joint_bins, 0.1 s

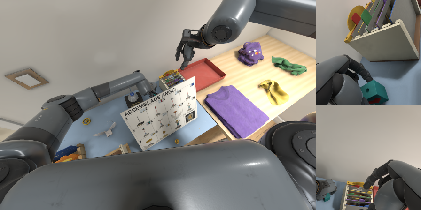R joints 75 93 -61 126 -98 62 -121, 482 -152 374, -1 17 -99, 100 1 -1, 25, tips 17 18 123, 26 74 125, 6 44 75, -13 40 66. L joints 52 29 -68 77 -150 50 -133, 577 -22 30, 4 6 -100, -93 37 -2, 28, tips 17 -16 124, 26 -76 125, 6 -44 74, -13 -40 67. Torso joints 745. Base. Head -7 61. Camera 115 -8 682, 48 -6 -88, -12 -99 0

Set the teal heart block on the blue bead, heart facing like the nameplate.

128 128 128 128 128 128 128 66 128 128 128 128 128 128 128 128 128 128 128 128 128 128 128 128 128 128 128 55 128 122 128 127 134 128 128 128 128 128 128 128 128 128 128 128 128 128
